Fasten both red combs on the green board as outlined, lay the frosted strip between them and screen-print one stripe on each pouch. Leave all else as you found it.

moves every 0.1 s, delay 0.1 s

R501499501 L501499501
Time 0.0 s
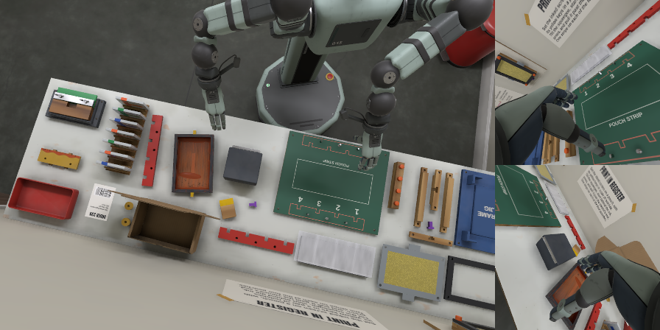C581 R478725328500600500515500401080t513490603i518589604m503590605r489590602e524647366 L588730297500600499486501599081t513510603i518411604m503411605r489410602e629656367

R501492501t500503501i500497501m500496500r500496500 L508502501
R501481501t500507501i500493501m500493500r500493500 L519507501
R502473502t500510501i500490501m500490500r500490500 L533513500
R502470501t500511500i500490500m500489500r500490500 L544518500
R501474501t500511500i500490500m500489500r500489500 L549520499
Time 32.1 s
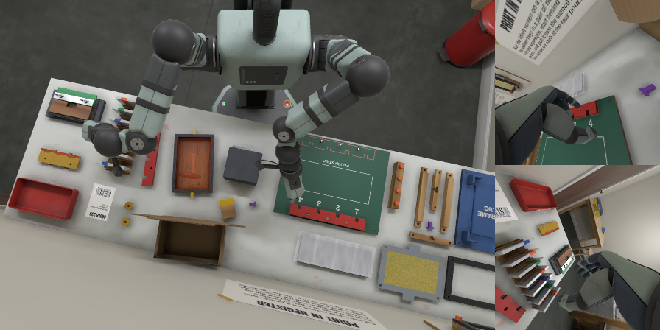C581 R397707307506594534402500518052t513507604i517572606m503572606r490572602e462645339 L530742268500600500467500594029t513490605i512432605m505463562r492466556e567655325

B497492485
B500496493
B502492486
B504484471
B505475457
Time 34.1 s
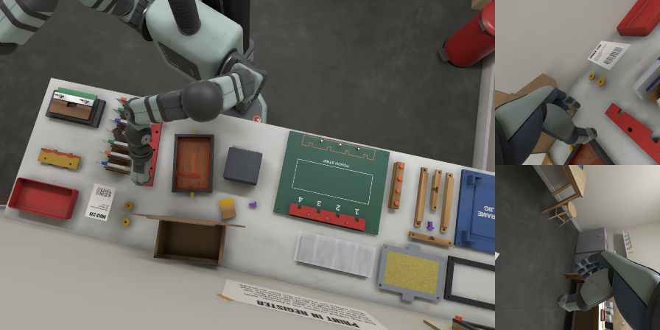C581 R326706385523594526427499568052t513507604i517572606m503572606r490572602e396645380 L417742280500600500523500597029t513490605i512432605m505463562r492466556e476655310

hold
hold
hold
hold
L508503513
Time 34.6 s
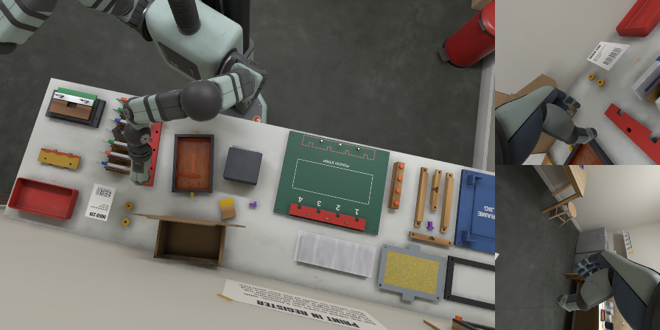C581 R326707386523594525427500568052t513507604i517572606m503572606r490572602e396646380 L416742281500600500523500597029t513490605i512432605m505463562r492466556e476655310

L513508524
L508514520
L497518506
L481518482
L469513460
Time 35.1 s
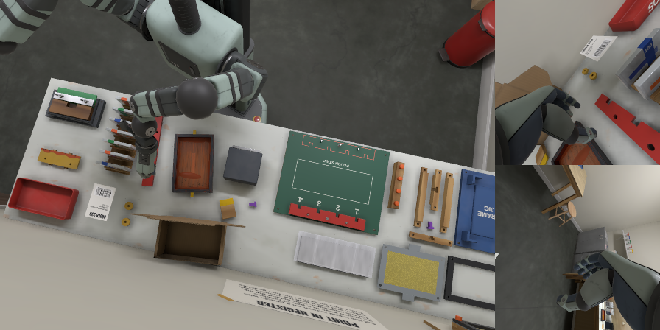C581 R326707386523594525427500568052t513507604i517572606m503572606r490572602e396646380 L417749287500600500523500597029t513490605i512432605m505463562r492466556e473655311

L466510451
L468507452
L472504458
L477503465
L484502474
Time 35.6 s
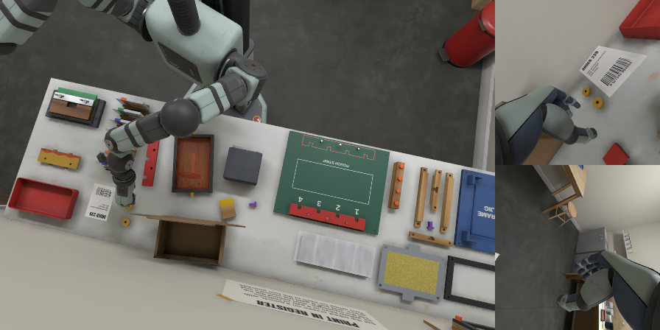C581 R326707386523594525427500568052t513507604i517572606m503572606r490572602e396645380 L400754262500600501523499597029t513490605i512432605m505463562r492466556e461668305

L491502483
L497500492
L500499498
hold
hold
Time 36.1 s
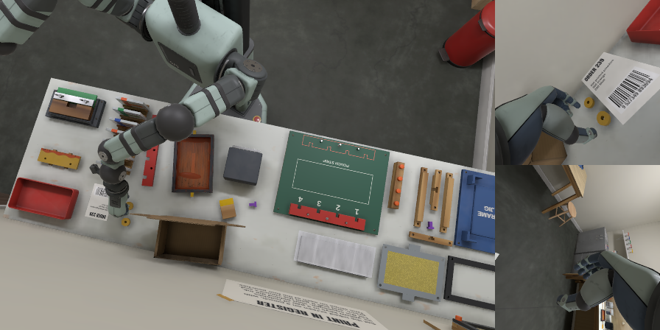C581 R326707386523594525427500568052t513507604i517572606m503572606r490572602e396645380 L396754256500600500523500597029t513490605i512432605m505463562r492466556e457673304

hold
L499509500500499500500
L497519500
L497521501
L498519500
L499517500499500501500
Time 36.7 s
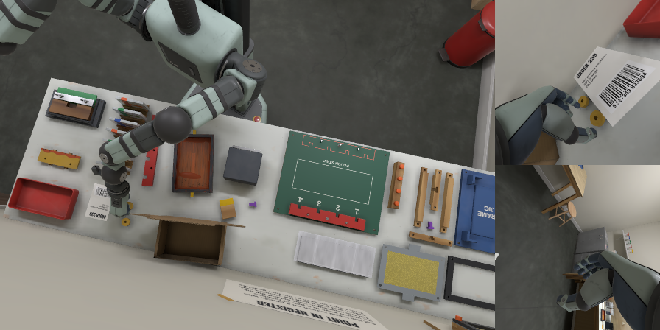C581 R326707386523594525427500568052t513507604i517572606m503572606r490572602e396645380 L394761256500600500522499598029t513490605i512432605m505463562r492466556e454678303

L501515501
L502513501
L502510500
L501505500
hold
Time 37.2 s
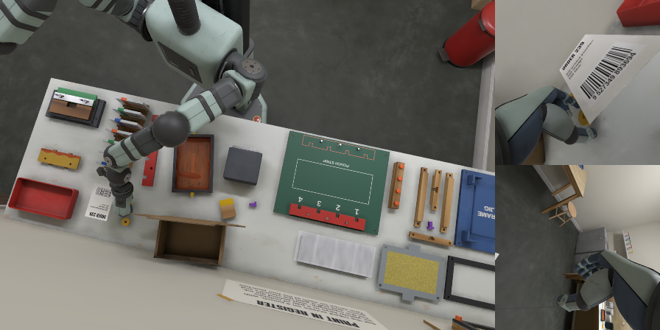C581 R326707386523594525427500568052t513507604i517572606m503572606r490572602e396645380 L394769255500600500522501598029t513490605i512432605m505463562r492466556e452683302

hold
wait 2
Lt500496500i500503500
Lt500495500i500505500
Lt500495500i500505500
Lt500495500i500506500
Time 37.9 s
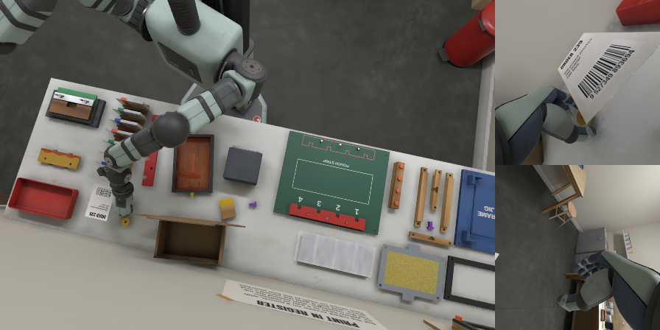C581 R326707386523594525427500568052t513507604i517572606m503572606r490572602e396645380 L394769256500600500522500598024t513486605i512435606m505463562r492466556e452683302

Lt500496500i500506500
Lt500496500i500506500
Lt499495500i500506500
Lt500495500i501506500
Lt500497499i501505499
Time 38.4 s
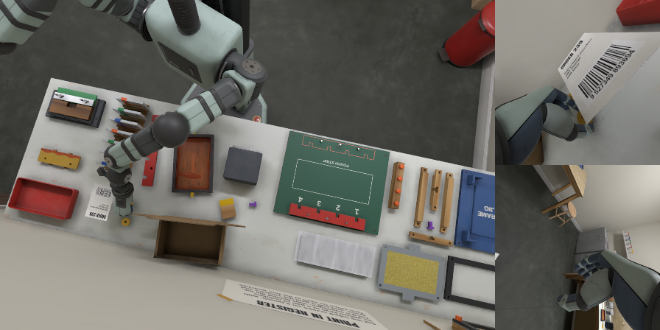C581 R326707386523594525427500568052t513507604i517572606m503572606r490572602e396645380 L394769256500600500522500598016t512481605i512442606m505463562r492466556e452683302

Lt501490498i501511497m500500498r500500498
Lt502484495i502516494m500500497
Lt502482495i502516495r500500497
Lt502481495i503517495m500500497
Lr500500498
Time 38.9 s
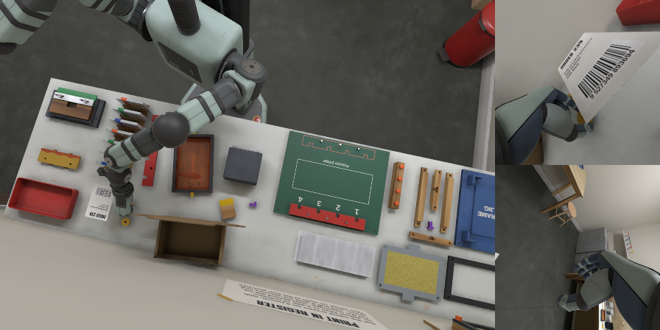C581 R326707386523594525427500568052t513507604i517572606m503572606r490572602e396645380 L394769256500600500522500598014t513480604i512444605m505463560r492466553e452683302

Lm500500497r500500498
Lr500500498
Lt501487497i501512496m500500497r500500498
L502494499t501492498i500508498r500500498
L504484497i501508498m500500498r500500498
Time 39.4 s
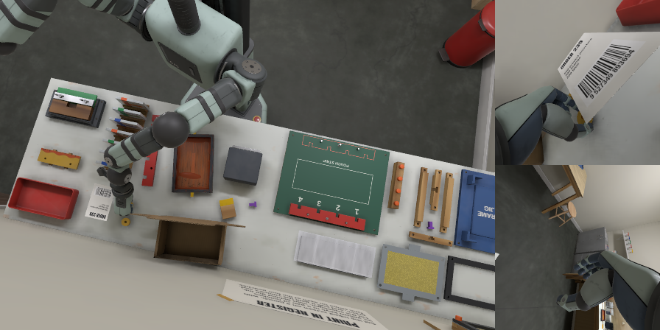C581 R326707386523594525427500568052t513507604i517572606m503572606r490572602e396645380 L394769256500600500522500598014t513480604i513444605m506463556r492466550e452683302

L507475500m500499498r500499498
L511472507500499500500
L516471519
L521470531500498500500e519471507
L525469540501497500500t502490498i501509497r500499499
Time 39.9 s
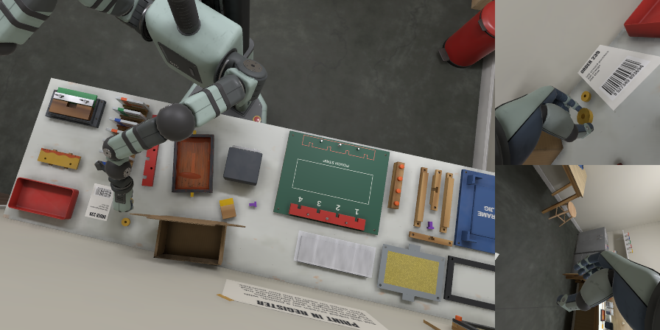C581 R326707386523594525427500568052t513507604i517572606m503572606r490572602e396645380 L399756260500600499521501598015t513481604i513444606m506462553r492465548e458673304

L526468543501497499500t502488498i501511497
L526469543501497499500t502486497i501513496
L526470542500497500500t502485496i502514496
L524472538500497500500t502483496i503516496
L520476533501498499500t502482495i503517495
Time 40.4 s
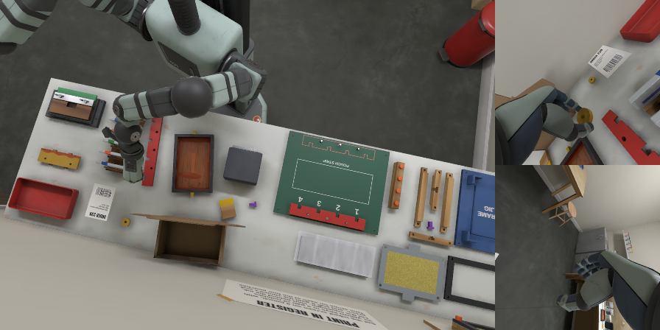C581 R326707386523594525427500568052t513507604i517572606m503572606r490572602e396645380 L412739283499600499516501599014t513480604i512444605m506462553r492464547e470656312

L515481525i503518494
L511487517501499500500m500500499
L507493510
L503497504t501485496i501515495
Lt501490498i501510497
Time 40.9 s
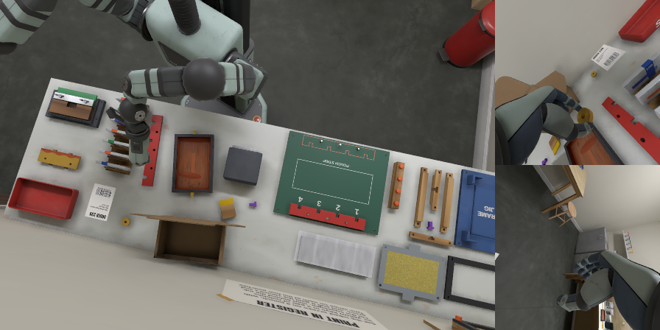C581 R326707386523594525427500568052t513507604i517572606m503572606r490572602e396645380 L418732293500600500514500599014t513480604i513444605m506462552r492464547e477649319

Lt501492498i501508498
Lm500500501
hold
hold
L502500501
hold
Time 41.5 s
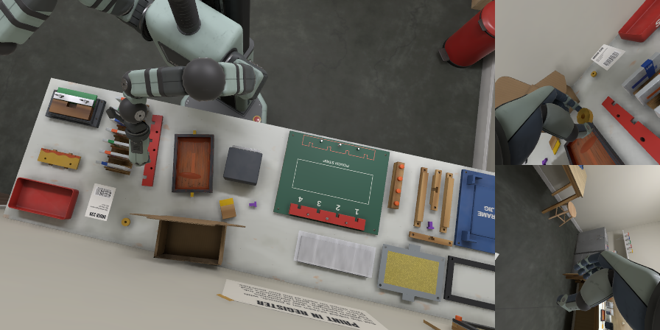C581 R326707386523594525427500568052t513507604i517572606m503572606r490572602e396645380 L418732293500600500514500599015t513481604i512444605m506462553r492464547e477649319

hold
hold
B500502504
B499508516
B497516533
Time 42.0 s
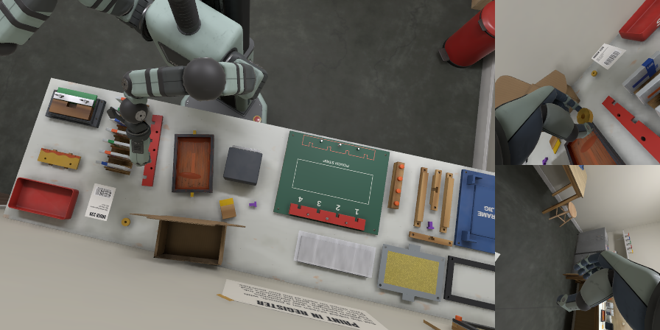C581 R326707384523594525426500568052t513507604i517572606m503572606r490572602e396645379 L419732293500600500513500599015t513481604i512444605m506462553r492464547e478649319

B496523549
B495528560
B495531566
B495531565
B495528559
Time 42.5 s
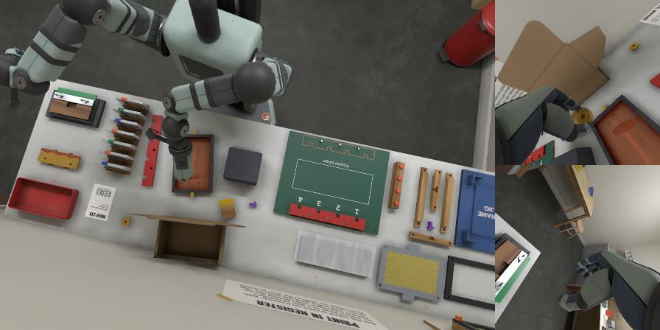C581 R345706350517594530414499551052t513507604i517572606m503572606r490572602e412645362 L455732280500600501492499600015t513481604i512444605m506462553r492464547e504649318

B496523548
B497516534
B499507517
hold
hold
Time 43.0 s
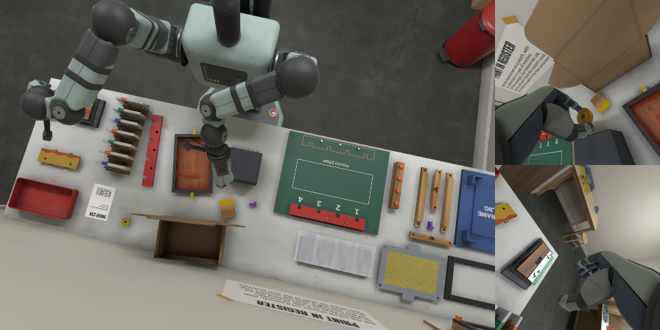C581 R361706331512594532408499539052t513507604i517572606m503572606r490572602e427645350 L480732277499600500479499598015t513481604i512444605m506462553r492464547e525649321

hold
hold
Lt500491499
hold
hold
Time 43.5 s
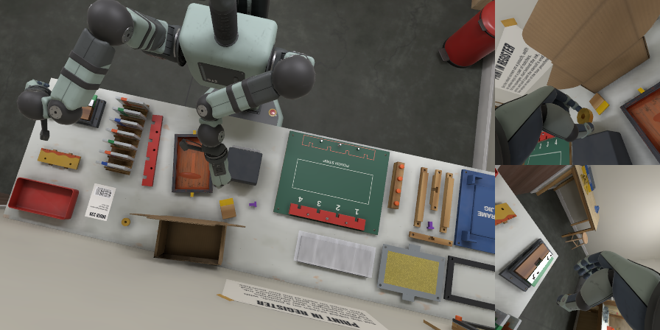C581 R360707332513594532408499539052t513507604i517572606m503572606r490572602e427645350 L478732277500600500479500598015t513481605i512444605m506462553r492464547e525649321

hold
hold
L515503496
L532507491
L546510485
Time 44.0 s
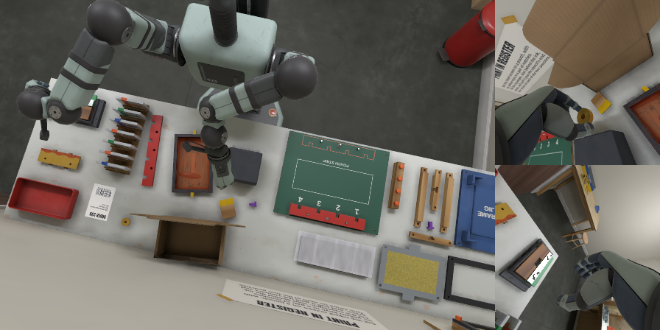C581 R359707332513594532408500539052t513507604i517572606m503572606r490572602e427645350 L482733275500600500479500598015t513481605i512444605m506462553r492464547e527649320

L555512482
L558514481
L558514481t501489497i502510497e552515490
L559513481t501487497i502512497
L559514481t501486496i502514496
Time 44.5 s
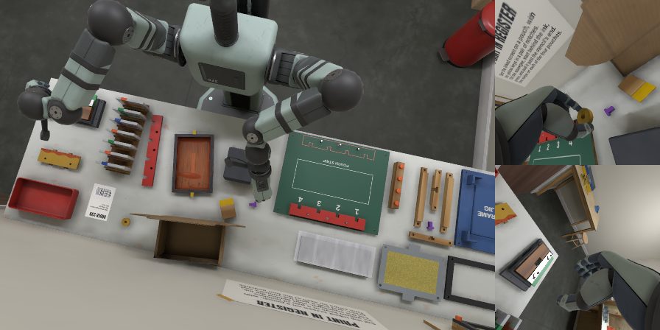C581 R359707332513594532408500539052t513507604i517572606m503572606r490572602e427645350 L512740265500600500479499598015t513480605i513444605m506462553r492464547e551653316

L559513480t501484496i502515496
L558513480t501483495i502517494m500500499
L558513480t502482495i503518494e549532508
L557513481e546534511
L557514481499501500500e539532514
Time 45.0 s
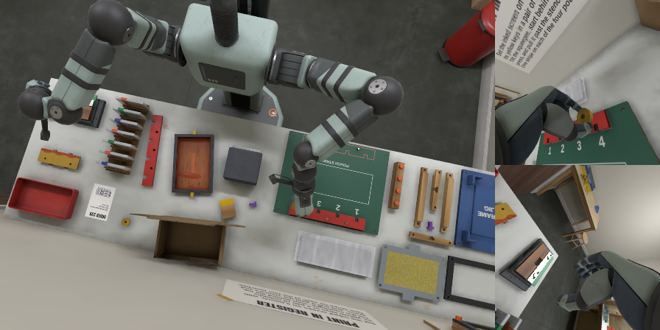C581 R360707332513594532408500539052t513507604i517572606m503572606r490572602e427645350 L544748254499600501479499598014t512480604i513444605m506462552r492464547e580667318

L554513482e531530513
L545512485e522525509
L534513489e513519504
L518514495e507513500
L505514500t502485496i501515495e502508497
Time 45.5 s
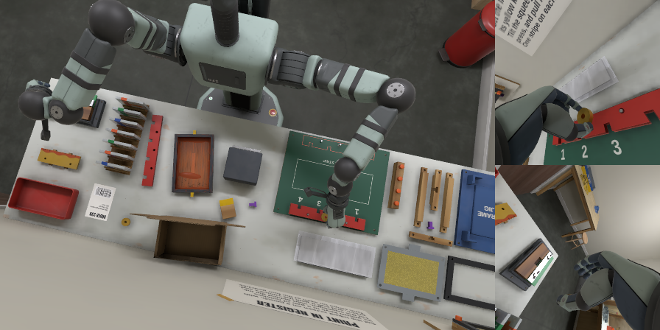C581 R360706332513594532408499539052t513507604i517572606m503572606r490572602e427645350 L569756245499600500480500598014t512480604i513444605m506462552r492464547e595682325

L500508501t502490498i501510498e500504497
Lt502492498i501508498e499501498
Lm500500501
hold
hold
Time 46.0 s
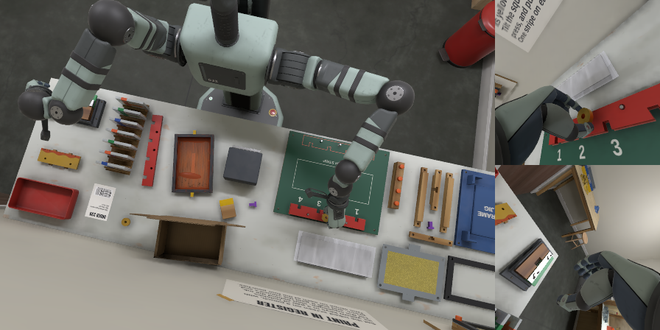C581 R360706332513594532408499539052t513507604i517572606m503572606r490572602e427646350 L569759245499600500480500598015t513481604i513444605m506462553r492464547e596684324

hold
hold
L498498502
hold
L498498501
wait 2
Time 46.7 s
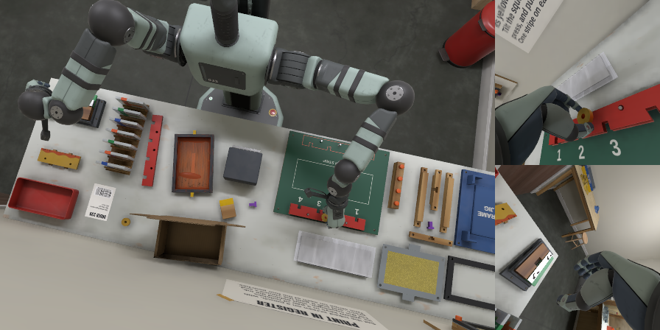C581 R360706332513594532408499539052t513507604i517572606m503572606r490572602e427646350 L569759245499600500480500598015t513481604i513444605m506462553r492464547e596684324

hold
L501499501
L503500501
L504501501500499499500
L504501500
L503501500
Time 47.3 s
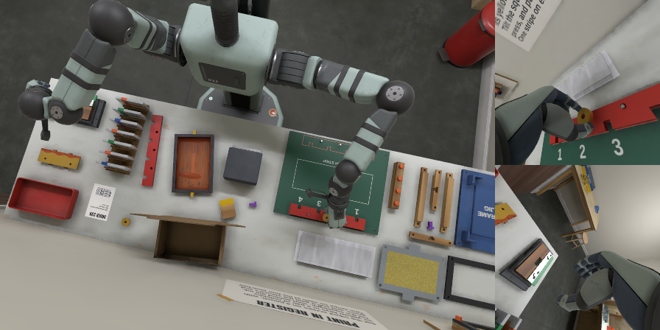C581 R360706332513594532408499539052t513507604i517572606m503572606r490572602e427646350 L570760245500600500479500598015t513481604i513444605m506462553r492464547e596684324

L502502500
L502503499
L502503499
L502503499
L502503499
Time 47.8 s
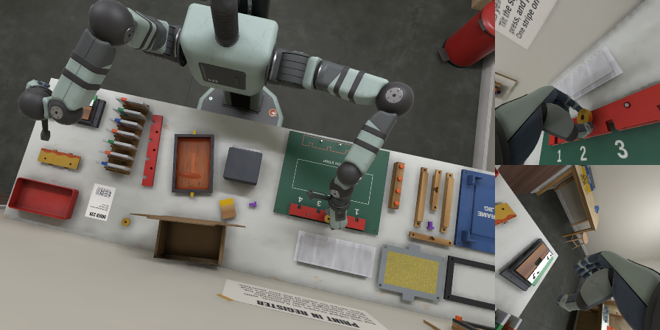C581 R360706332513594532408499539052t513507604i517572606m503572606r490572602e427646350 L571762244500600500479500598014t514480604i513444605m506462553r492464547e596685323

L503502499t500490498i501508498
L500498502t499486497i501510497
L499498502i501509498
hold
Li502510497
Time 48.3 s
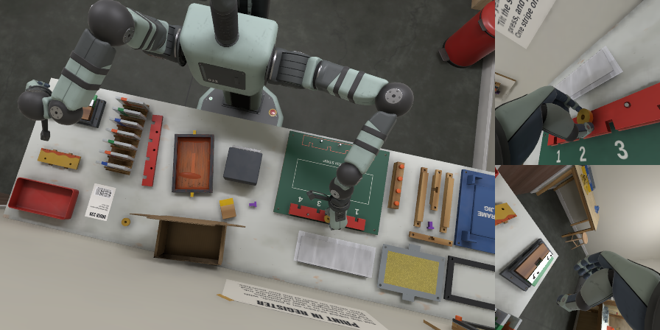C581 R360707332513594532408499539052t513507604i517572606m503572606r490572602e427646350 L571762244500600500479500598014t514481604i513445605m506462553r492464547e596685323

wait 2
Lt500491498i501507498
L499500501t499491498
L500500500
L501500499
L502500501t500489498i501509498
L502500503t500486497i501510498
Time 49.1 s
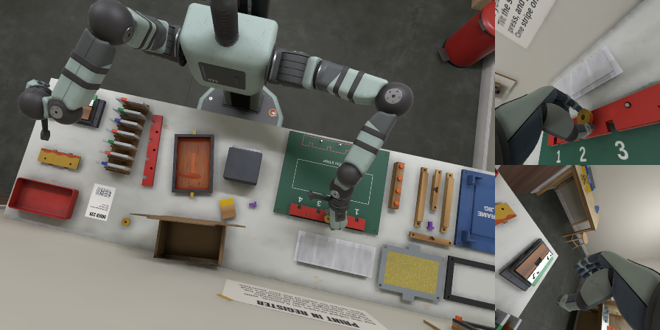C581 R360707332513594532408499539052t513507604i517572606m503572606r490572602e427646350 L572762244500600500479500598015t514481604i513445605m506462553r492464547e596685323

L501500502t500484497i501512497
L500500501t500484496i502514496
Lt500482495i503516495
Lm500500499
hold
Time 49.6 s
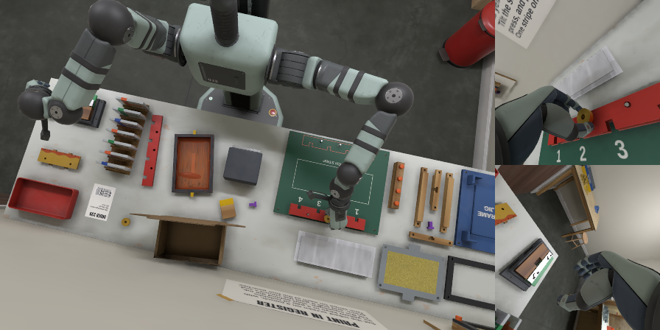C581 R360707332513594532408499539052t513507604i517572606m503572606r490572602e427646350 L572762244500600500479500598014t514480604i513445605m506462553r492464547e596685323

hold
Lt500491498i501509498
Lt500501500i499500500m500500501
Li500499500
hold
Lt500501500i500499500
Li500499500
Lt500504500i500495500
Lt499508500i500491500m500501504r500501504
Lt499508500i499490500m500501506
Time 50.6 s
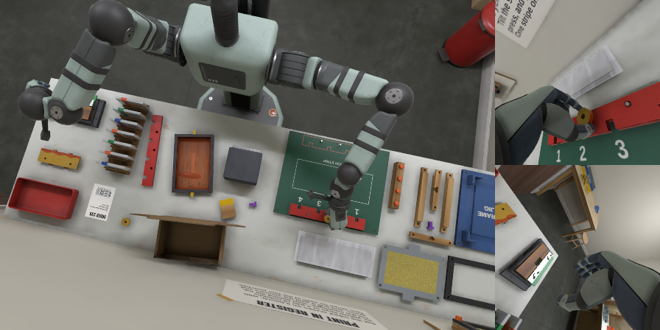C581 R360707332513594532408499539052t513507604i517572606m503572606r490572602e427646350 L572762244500600500479500598019t514483605i514442606m506462553r492464547e596685323

Lt499504500m500501506r500501504
Lm500500505r500501504
Lr500501504
L499500502
L500504503m500500501r500500502
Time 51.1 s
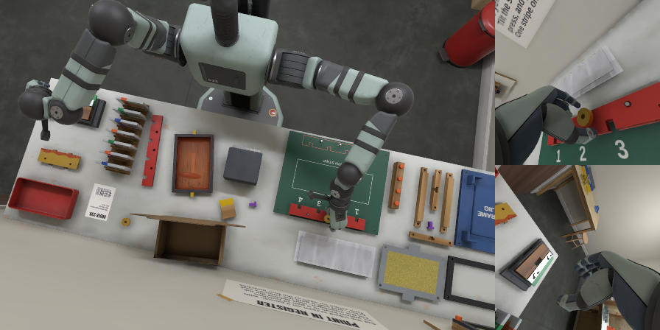C581 R360706332513594532408499539052t513507604i517572606m503572606r490572602e427646350 L572762244500600500479500598030t513490605i513432606m506464561r492466553e596685323

L500505504
hold
hold
hold
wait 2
L498496505
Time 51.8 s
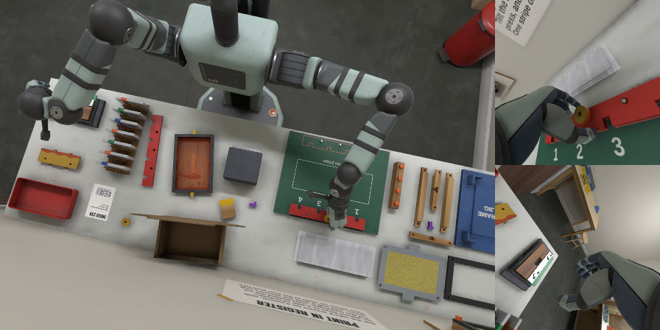C581 R360707332513594532408499539052t513507604i517572606m503572606r490572602e427646350 L572764245500600500479500598030t513490605i513432606m506464562r492466555e597686323

L496494509
L491495511
L487498512
L487499512
L490499513
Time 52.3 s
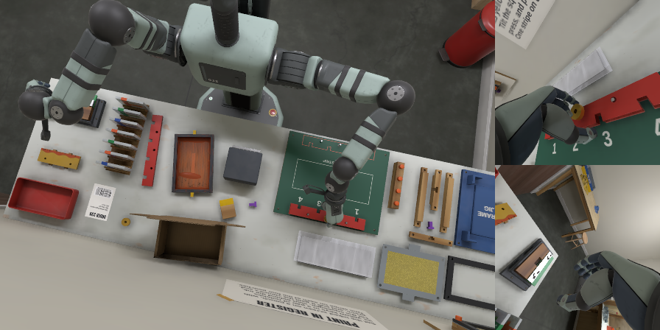C581 R360706331513594532408499539052t513507604i517572606m503572606r490572602e427646350 L568763249500600500479500598033t513490605i512425605m506464562r492466555e597685325

L496499514i500509500
L502499515i500510500
L508499514i499511499
L512500511i498510499e511517510
L513501504i498505499e515536507
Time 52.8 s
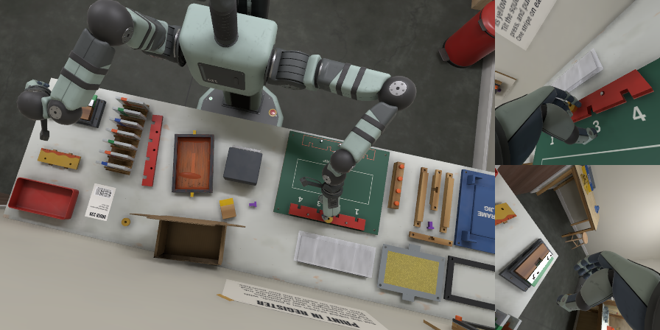C581 R359707332513594532408500539052t513507604i517572606m503572606r490572602e427645350 L567762254500600500480500598028t513490605i515435605m506464562r492466555e599687328

L514501499i498500500e514546505
L514501495i498497500e507530502
L511501492i498493501e501508499
L505501490i498490501e496493493
L499501488i499488501
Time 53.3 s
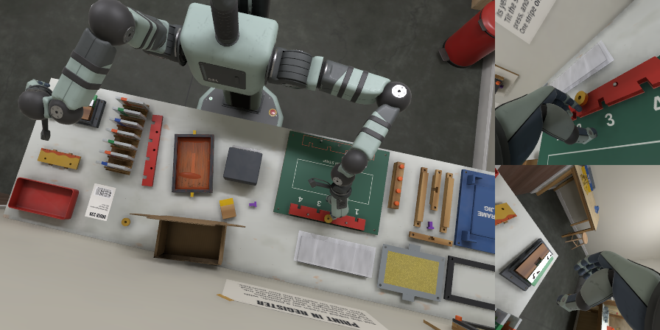C581 R360706332513594532408499539052t513507604i517572606m503572606r490572602e427646350 L574762253500600500479500598025t513490605i512441604m506464562r492466555e605703331

L493500488i499487501
L486499491i500489501
L483498497i501494500
L484498502i502499500
L488499508i502502500
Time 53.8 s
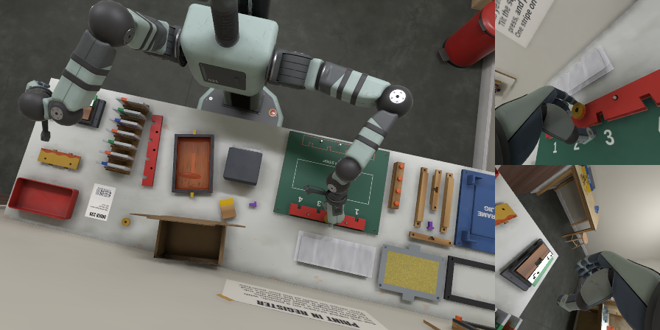C581 R360707331513594532408499539052t513507604i517572606m503572606r490572602e427646350 L569763248501600500479500598033t513490605i511424605m506464562r492466555e601695326

L492499511i502505500
L497499513i501506500
L501500514i500509500e507514507
L506500513i499511500e509520509
L512499510i499511500e509522510
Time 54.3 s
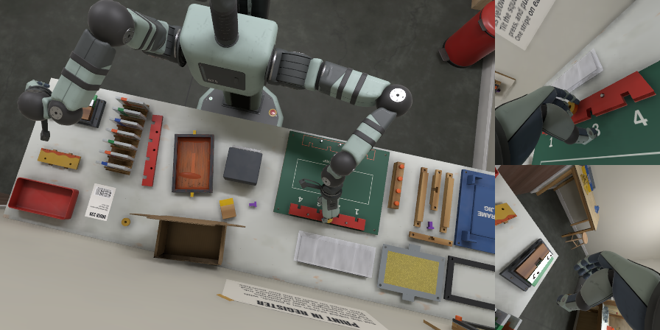C581 R359707332513594532408499539052t513507604i517572606m503572606r490572602e427646350 L566763253500600500480500598033t513490605i516425605m506464562r492466555e602697327

L516500506i497510500
L517501501
L514501494i497499500
L510501490i497495500
L504501488i497492500
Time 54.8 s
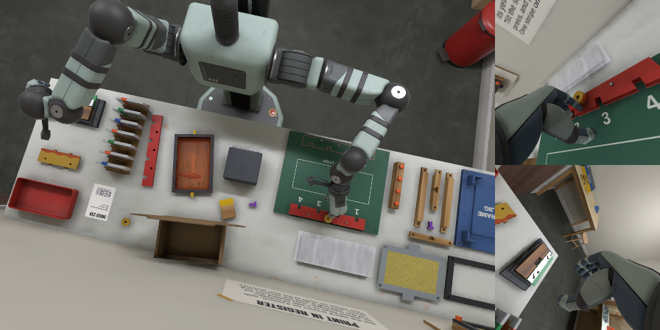C581 R360706332513594532408499539052t513507604i517572606m503572606r490572602e427645350 L573763254500600500479500598024t513490605i514442604m506464562r492466555e605705331

L499500488i497488501e494487490
L493500488i498486501
L487500490i498486501
L482499495i500491500
L483498502
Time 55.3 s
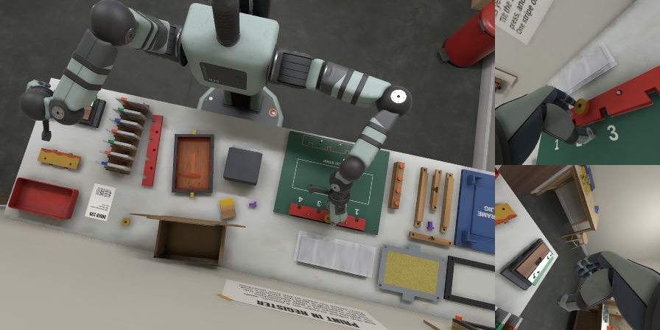C581 R360706331513594532408499539052t513507604i517572606m503572606r490572602e427646350 L571763248500600500478500598032t513490605i510426605m506464562r492466555e602699327

L487497508i502502500
L493498511i502503500
L498500513i502507500
L501500513i500508500
L506500512i499511500
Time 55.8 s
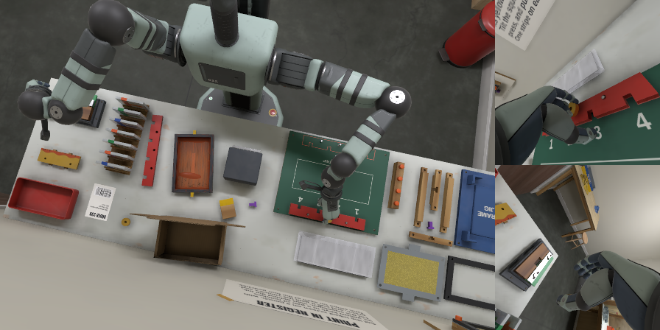C581 R360707332513594532408499539052t513507604i517572606m503572606r490572602e427645350 L566763252500600500479500598035t513490605i514422605m506464562r492466555e602698326

L511500511i498512500
L516500507i496513500
L520501502i494511500
L517502495i495502500
L511501490i497497500e499500497
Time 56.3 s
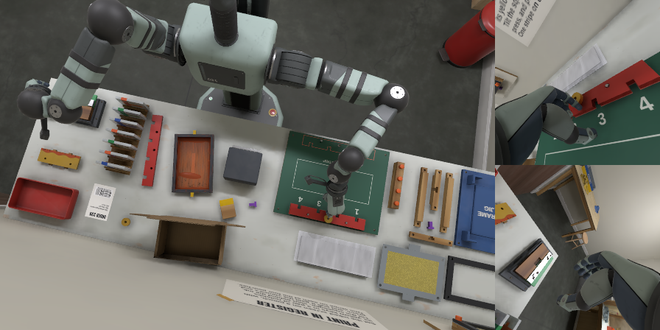C581 R360706332513594532408500539052t513507604i517572606m503572606r490572602e427645350 L571763255500600500480500598025t513490605i513440605m506464562r492466555e605706331

L504501488i498494500e497494494
L499500488i499491501e495485492
L492500489i499488501e493482489
L487500490i499487501
L482499494i500492500
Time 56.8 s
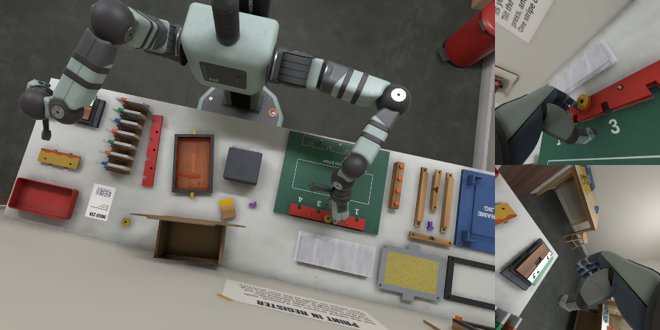C581 R361706332513594532408499539052t513507604i517572606m503572606r490572602e427646350 L573763250501600500478500597030t513490605i511431605m506464562r492466555e604702329

L483499501
L487498508i502502500
L492498512i502505500
L498499513i502506500
L502500513i501509500
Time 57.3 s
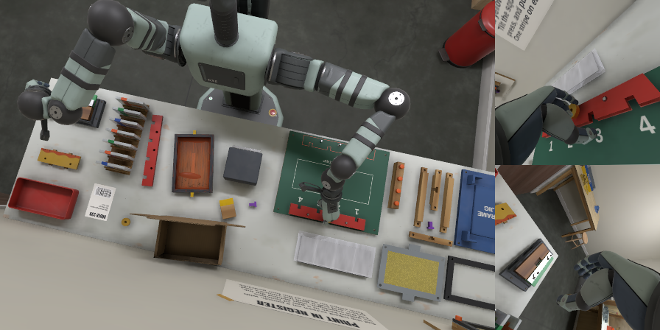C581 R360707332513594532408499539052t513507604i517572606m503572606r490572602e427645350 L566763251500600500479500598034t513490605i513423605m506464562r492466555e601698325

L507499512i499510500
L511499510i498510500
L516500506i496510500
L517501501i496504500
L514501495i497499500
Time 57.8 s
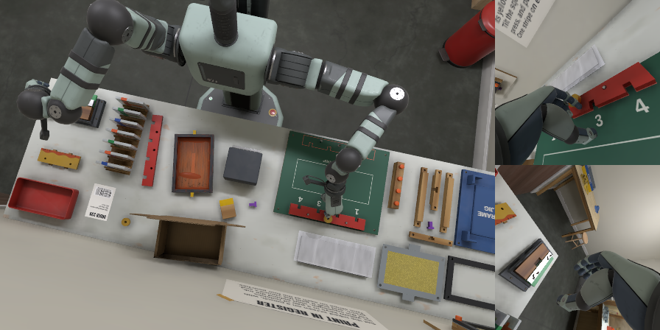C581 R359707332513594532408500539052t513507604i517572606m503572606r490572602e427645350 L570763255500600500480500598026t513490605i514438605m506464562r492466555e605705330

L510501490i497495500
L505501488i498492500
L499500488i499489501
L493500488i499487501
L487499490i499488501
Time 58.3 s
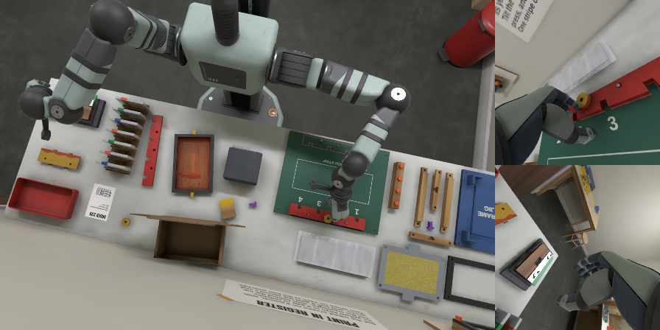C581 R360706332513594532408499539052t513507604i517572606m503572606r490572602e427646350 L574763251501600500478500598027t513490605i511436605m506464562r492466555e604704330

L483499495i501493500
L483498502
L487498508i502502500
L493499511i502504500
L498500513i501506500
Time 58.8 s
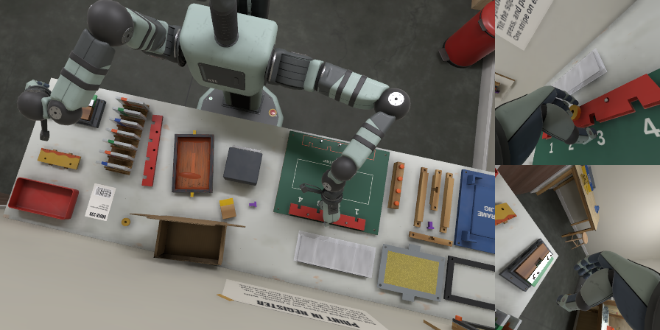C581 R359707332513594532408500539052t513507604i517572606m503572606r490572602e427645350 L566763250500600500479500598033t513490605i512424605m506464562r492466555e601698325

L502500513i500508500
L507500512i499510500
L512500510i499510500
L516501507i496510500
L518501501
